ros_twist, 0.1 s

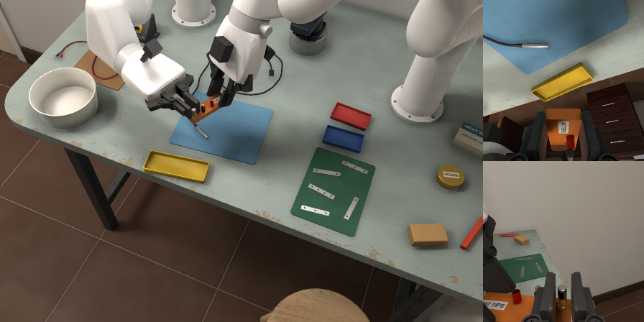R 471 -60 975, 23 97 -1, 97 -23 0, 14. L 402 -21 972, 40 -14 -91, 34 94 0, 29. Camera 949 336 1679, -49 -28 -83, -51 86 1

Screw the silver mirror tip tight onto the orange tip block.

right_twist: {linear: {x: 0.000, y: 0.000, z: 0.005}, angular: {x: -0.37, y: 0.13, z: 0.00}}
right_gripper: {position: 0.014}
left_twist: {linear: {x: 0.000, y: 0.000, z: 0.000}, angular: {x: 0.00, y: 0.00, z: 0.00}}
left_gripper: {position: 0.000}
